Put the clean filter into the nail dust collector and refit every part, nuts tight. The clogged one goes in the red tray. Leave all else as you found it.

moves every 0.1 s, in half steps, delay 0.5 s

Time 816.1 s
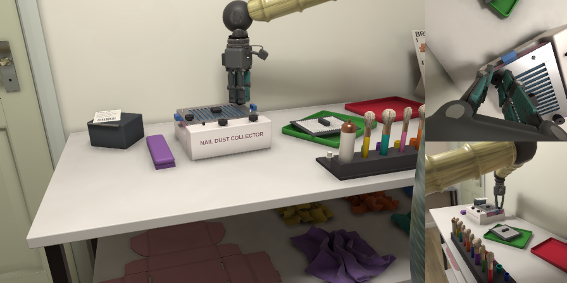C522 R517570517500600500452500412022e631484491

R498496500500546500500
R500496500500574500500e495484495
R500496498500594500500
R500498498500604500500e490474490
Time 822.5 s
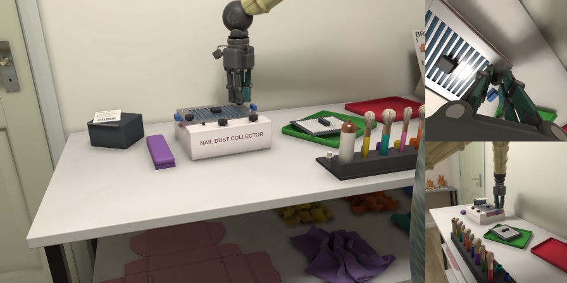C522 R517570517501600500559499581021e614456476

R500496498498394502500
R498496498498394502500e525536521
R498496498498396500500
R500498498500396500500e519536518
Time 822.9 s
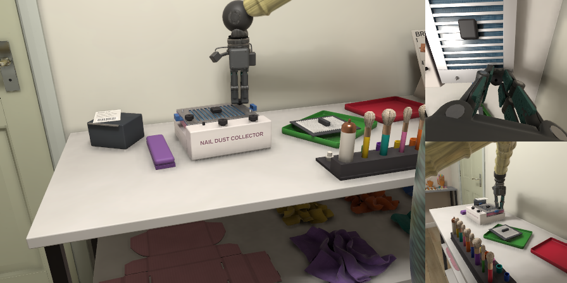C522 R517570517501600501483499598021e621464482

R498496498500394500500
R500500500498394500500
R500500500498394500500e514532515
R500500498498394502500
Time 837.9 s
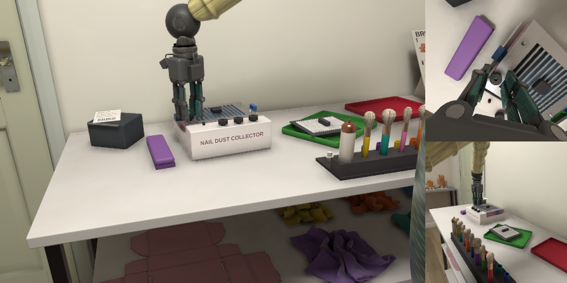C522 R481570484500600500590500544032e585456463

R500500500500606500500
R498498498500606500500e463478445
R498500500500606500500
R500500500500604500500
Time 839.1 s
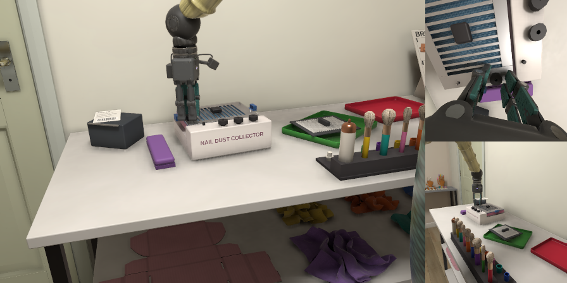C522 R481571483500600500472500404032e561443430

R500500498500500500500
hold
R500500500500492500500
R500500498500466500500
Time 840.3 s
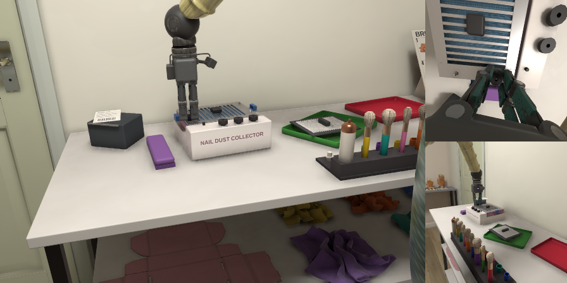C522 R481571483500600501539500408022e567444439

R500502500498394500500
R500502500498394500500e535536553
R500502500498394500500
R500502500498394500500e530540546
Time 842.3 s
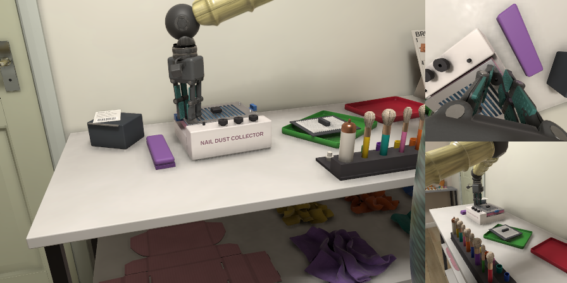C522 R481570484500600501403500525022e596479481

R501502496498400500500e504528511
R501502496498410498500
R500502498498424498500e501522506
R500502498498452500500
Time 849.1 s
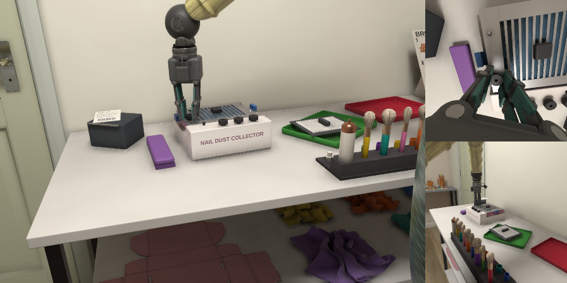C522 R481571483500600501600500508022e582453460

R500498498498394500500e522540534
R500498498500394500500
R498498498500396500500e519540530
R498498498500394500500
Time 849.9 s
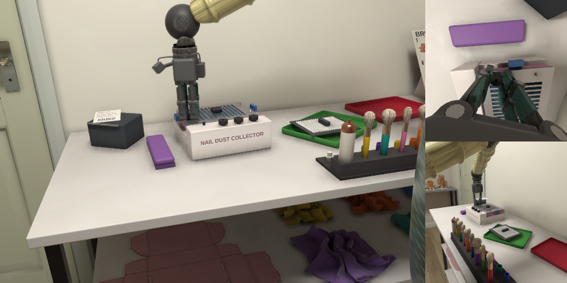C522 R481570484500600501488499599022e592470476

R500496498498394500500e511534516
R500496498498394500500
R500496498498396500500e510530514
R500496498498398500500
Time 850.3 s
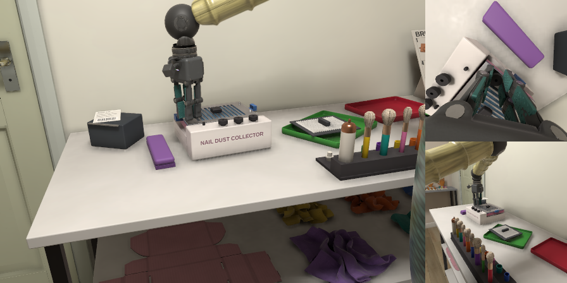C522 R481570484500600501419500559022e595477480

R500496498498398500500e506526511
R500494498498398500500
R500494500498406500500e505524509
R500498500500416500500
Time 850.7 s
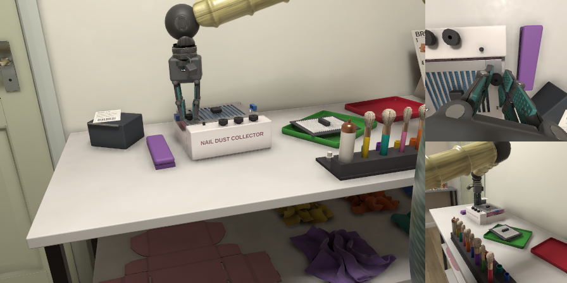C522 R481570484500600501401500483022e597484484

R500504500500440500500
R500502498500472500500
Re502508502
hold
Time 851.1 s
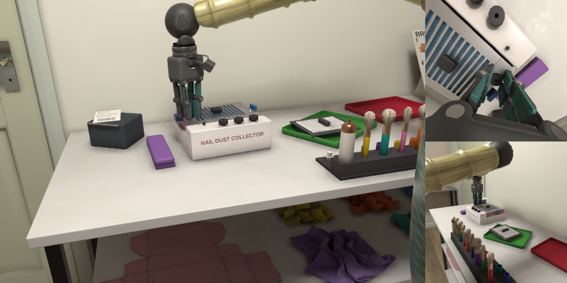C522 R481569484500600500446500416022e598489486

R500500500
R500492500
R500482498
R501476496500520500500
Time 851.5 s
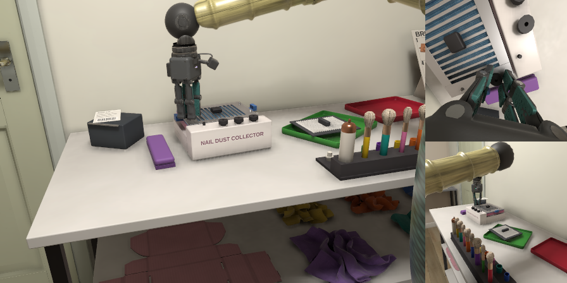C522 R481569484500600500464500407022e599491486

R503476492500552500500e505476495
R508482489500576500500e505474495
R510490488500588500500e505470493
R509498485500594500500e503474492
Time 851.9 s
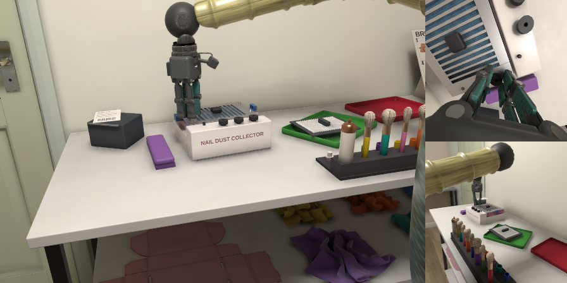C522 R481568484500600500464500407022e599490486

R509500483500596500500e502470490
R509500485500596500500e502468488
R509498485500596500500e500468488
R511498486500596500500e500468488
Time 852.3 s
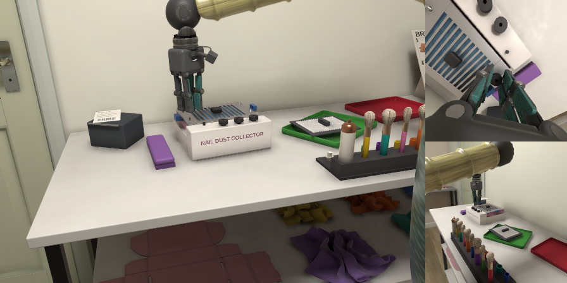C522 R482564482500600500422500437022e600484485

R511500486500596500500e499462484
R511500486500598500500e497460481
R509498485500598500500e495462481
R509498485500596500500e496462479
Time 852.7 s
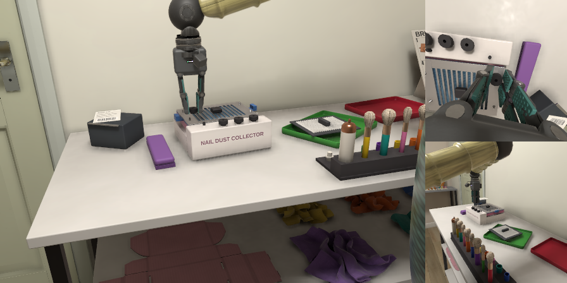C522 R484564478500600500400500505022e601478482

R509500485500596500500e494460477
R509500485500596500500e492458474
R509498485500596500500e491456472
R511498486498596500500e490454468
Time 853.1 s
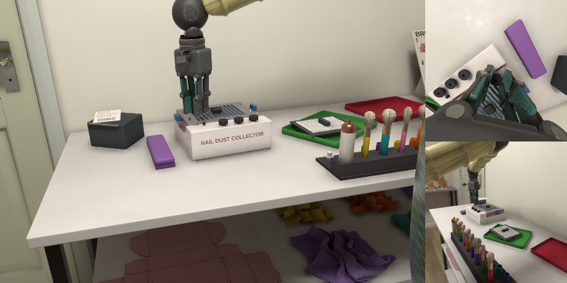C522 R486564475500600500430500571022e600469479

R511500486500596500500e488454465
R508500487500596500500e486456463
R509500485500596500500e483456458
R509502485500596500500e479454456
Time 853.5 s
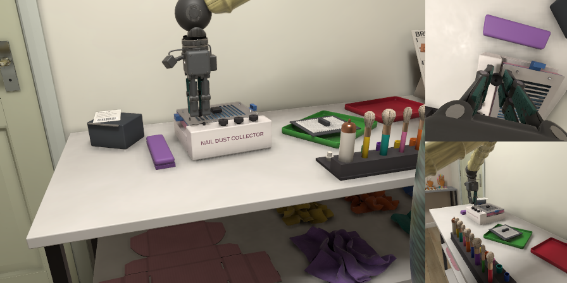C522 R489565472500600500496499600022e599460473

R509504485500594500500e476456453
R508512489500576500500e476468461
R505524493500546500500e480490478
R502526498500520500500
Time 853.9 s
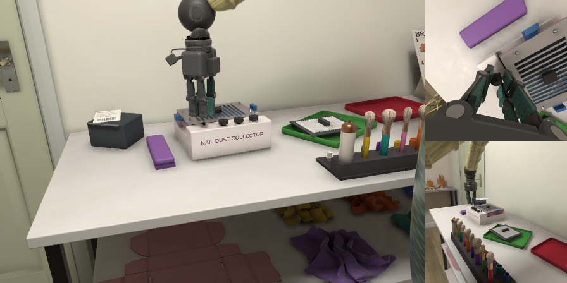C522 R491565469500600500564500577022e596450465

R500520500
R500510500
R500504498500500500500
hold
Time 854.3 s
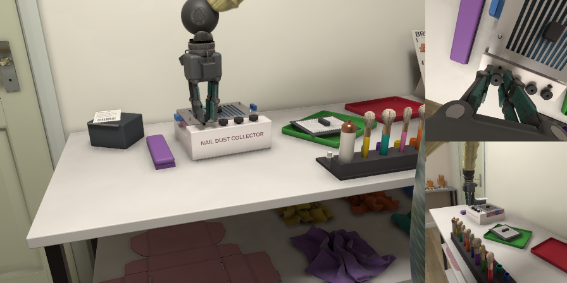C522 R492568466500600500595500531022e591443457

hold
R500502500500500500510
hold
R500500500
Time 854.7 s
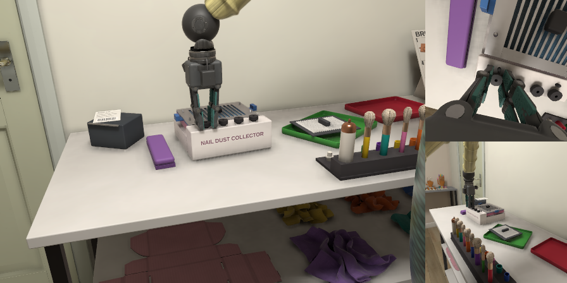C522 R492571466500600500596500529022e590444457

hold
R500496500
R500490500
R500478500
R501460506
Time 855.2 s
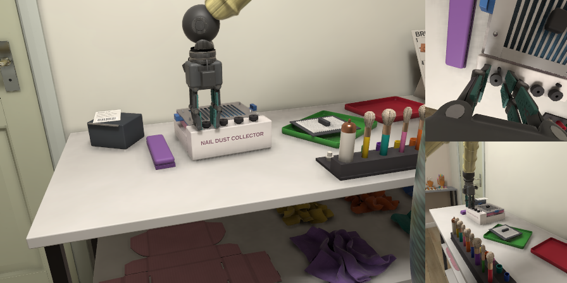C522 R492571466500600500596500529032e590444457

R503448517500500498519
R508454536e528494511
R511466553
R516484572
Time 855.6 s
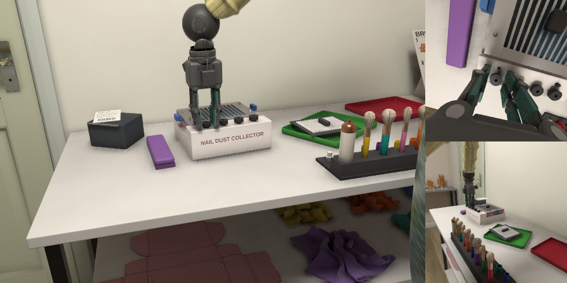C522 R492569466500600500596500529032e591443456

R516494584
R517500588500498500500
R517502586e522532534
R514504568
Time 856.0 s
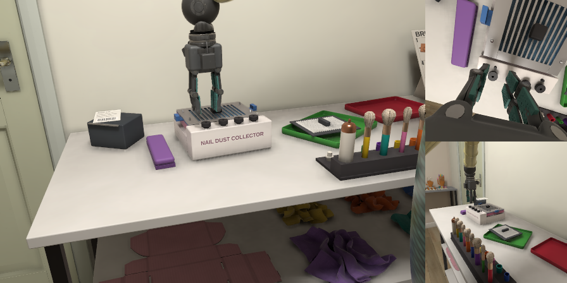C522 R494560472500600501596499529051e596441458

R510506546
R504510525
R500516510
R502512502
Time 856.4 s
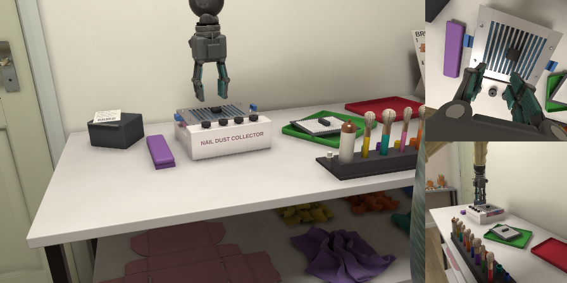C522 R498558493500600500595500530051e601447465

R500504500
hold
hold
hold
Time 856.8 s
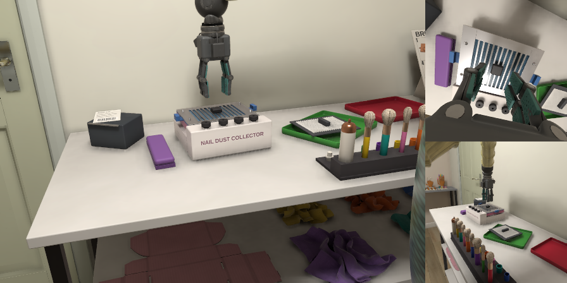C522 R499560500500600500595500530051e601450467

R500512500500500500492
R500526500
R498534500
R498534500500498500500
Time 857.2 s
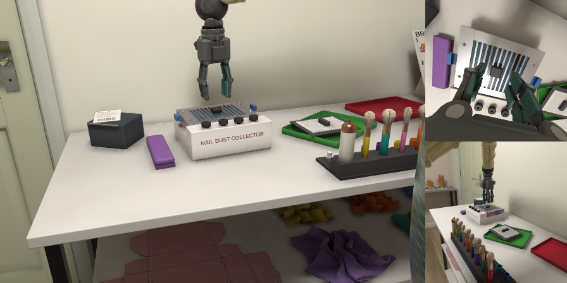C522 R499561500500600500596500530051e601450467

R498530500e496518511
R500524500
R500514500
hold
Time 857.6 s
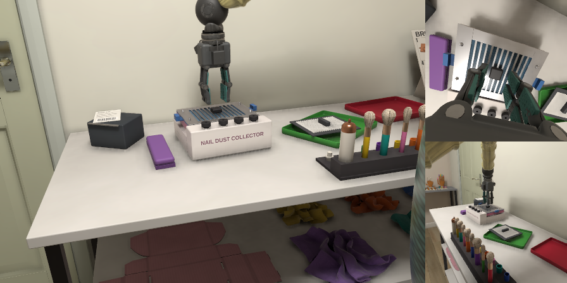C522 R499566500500600500596500530043e600452468

hold
R500498500500500500480
R500500500
hold
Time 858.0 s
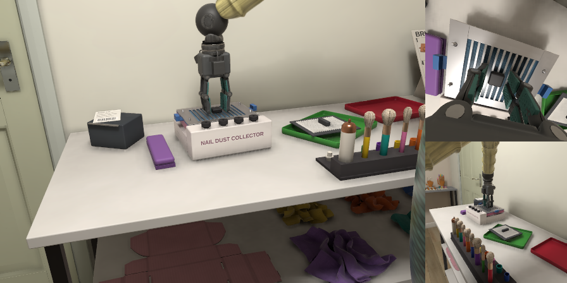C522 R499572500500600500595500530043e599455470

hold
hold
R500500500500500500493
R500500500500500500504
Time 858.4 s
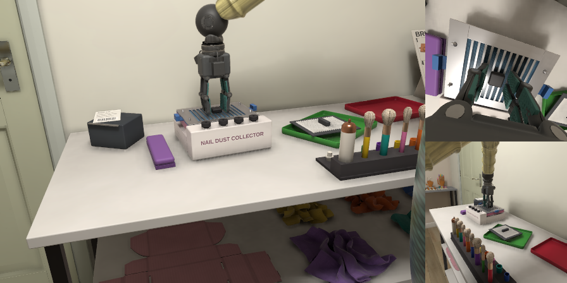C522 R499572500500600500595500530028e598455470

hold
hold
hold
hold
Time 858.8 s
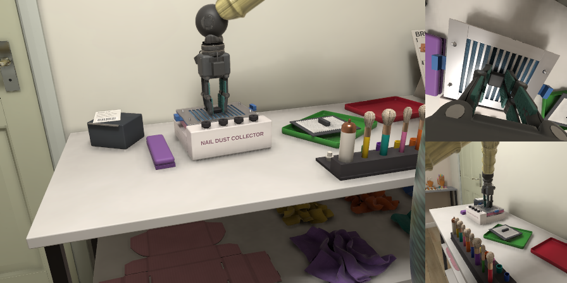C522 R499572500500600500595500531028e598455470

R500490500
R500480500
R500474498
R498474498
R498482500
R500494500
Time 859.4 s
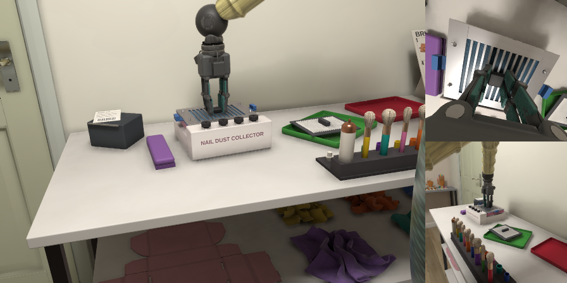C522 R499571500501600500595500531028e599455470

hold
hold
hold
R500486498
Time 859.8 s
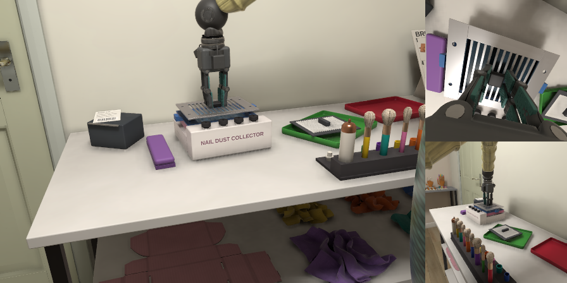C522 R499566500500600500595500530028e599452468

R501474496
R505466483
R508466467e518474489
R514478442e521468483
R522492421e519460475
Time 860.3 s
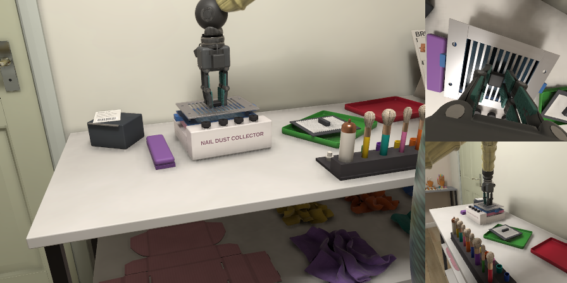C522 R499566500500600500595500530028e600452468

R527496407e515456470
R527496403e514456468
R528498401498502500500e512460466
R528498401e508462465
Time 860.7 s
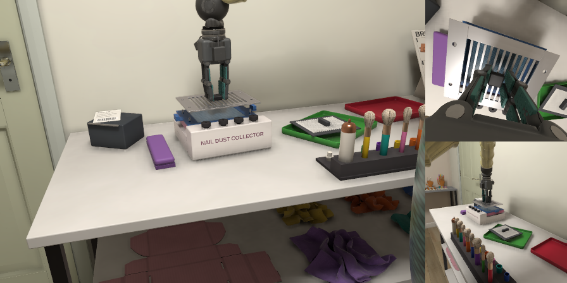C522 R500560495500600500595500530028e603446465

R526498401e506462465
R526498401e503464462
R527508403e496468463
R526522409e486476465
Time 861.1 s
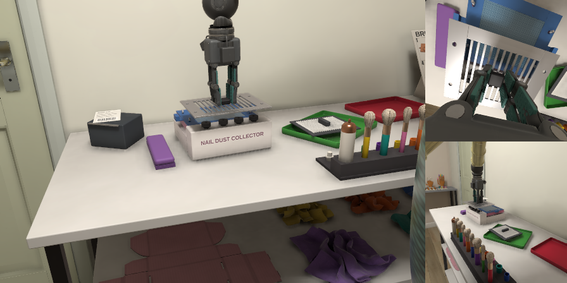C522 R506560474500600501595500530028e606436458

R519540426e472488473
R514556446e462504485
R508570469e454518496
R504578489e449528503
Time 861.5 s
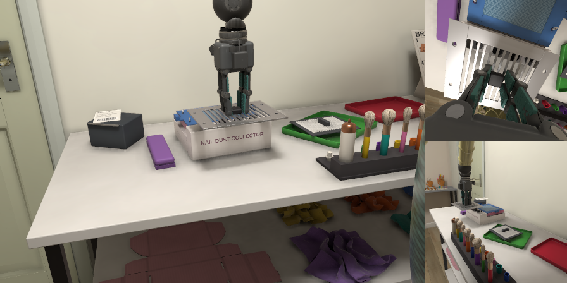C522 R512560453500600500595500530028e606428449

R503578496e448530507
R500568500e453528504
R500548500e465522500
R500528500e478512500
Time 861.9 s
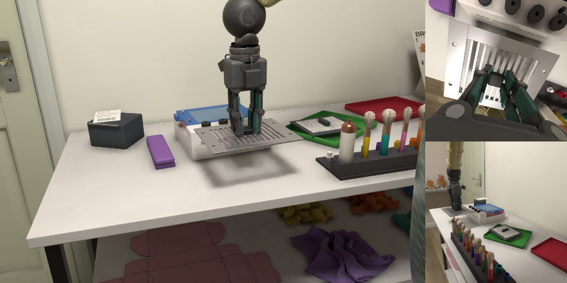C522 R516571438500600500595500530028e598428445

R500516500e488506500
R500510498e492504499
R500504498e496502499
hold
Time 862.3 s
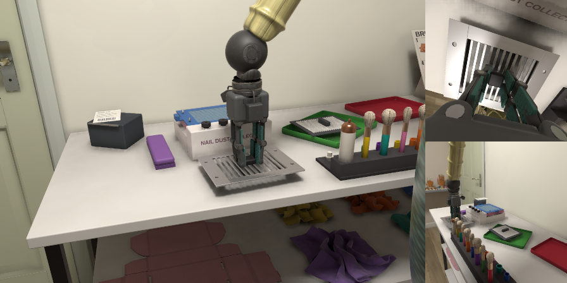C522 R516587437501600499595500530028e588435446

hold
hold
R500500500
R500502500
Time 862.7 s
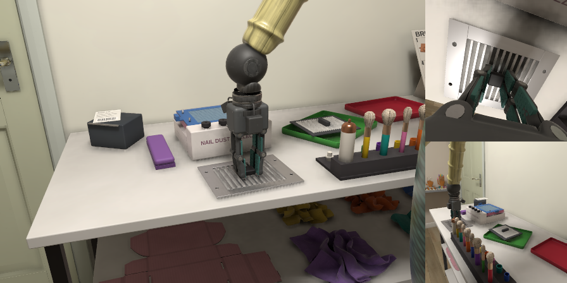C522 R516591437500600500595500530028e585436446

R500506500
R500498500
hold
hold
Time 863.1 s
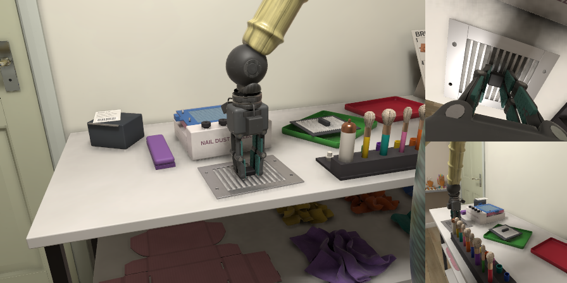C522 R516591437500600500595500530028e585436446

hold
hold
hold
R500500500500500500510
hold
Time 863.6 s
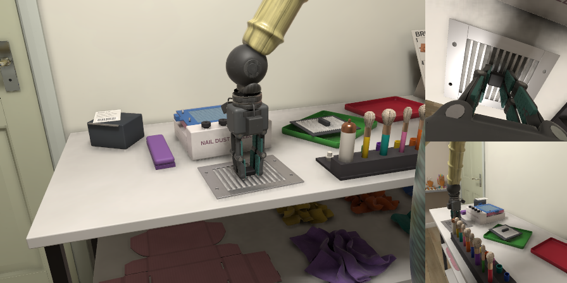C522 R516591437500600500595500530028e585436446

hold
hold
R500494500
R500482500
R500460498
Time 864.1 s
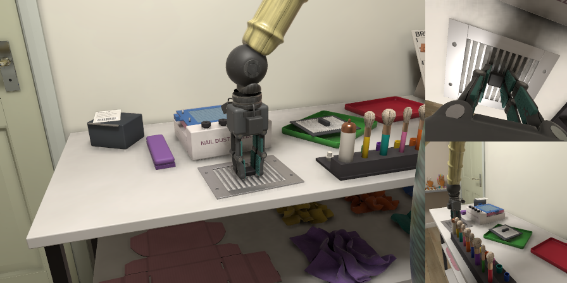C522 R516591437500600500595500530038e585436445

R500434498
R501416504e561464499
R502406511e571466502
R504412525500500500495e572474509
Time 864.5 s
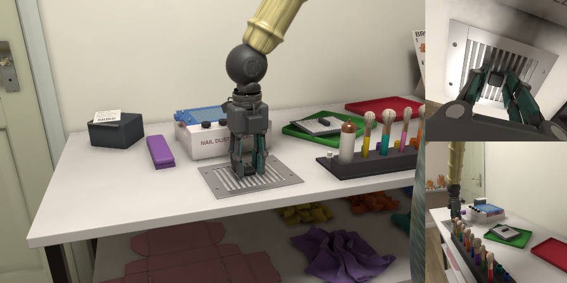C522 R516588437500600500595500530039e586435445

R506426546
R510448569
R513472588
R513490598e541524544
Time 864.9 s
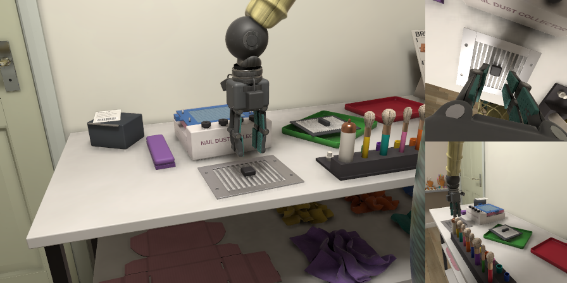C522 R517572438500600500595500530039e599427444

R514496602e537530545
R516500602e531528540
R515500600e526528535
R513500598e522530534
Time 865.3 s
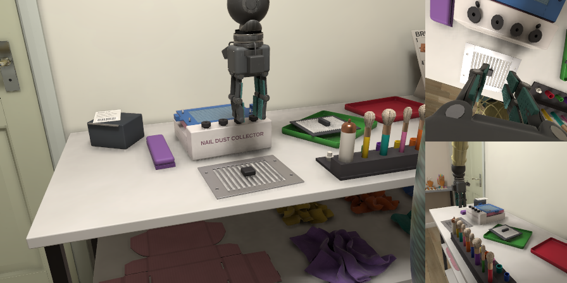C522 R519560453500600500595500530037e611426450

R515502600e522530534
R515500600e519530532
R515500598e517532529
R513502588e514528527
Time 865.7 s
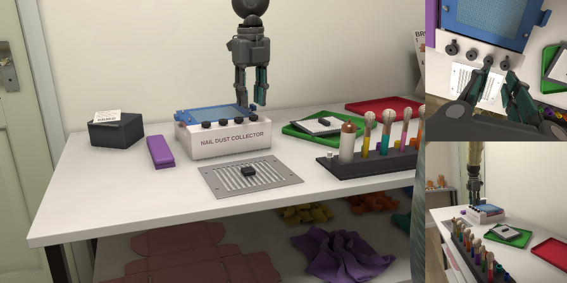C522 R522559475500600500595500530034e619433459

R510504569e506524521
R506508544
R502516521
R501514508
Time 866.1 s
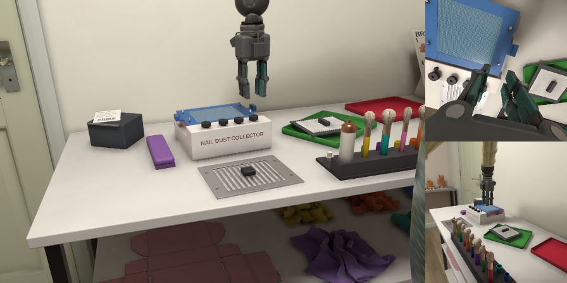C522 R525559497500600499595500530034e624441467

hold
hold
hold
hold
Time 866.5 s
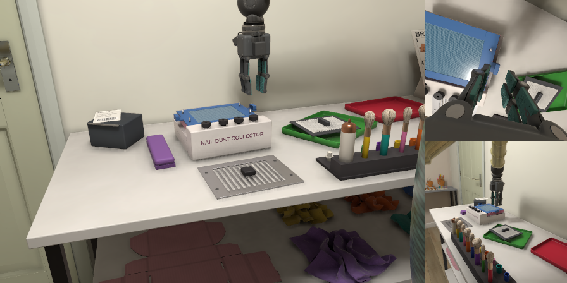C522 R527562508500600500595500530034e625445471

hold
R498512500500500500492
R496526499
R496534499
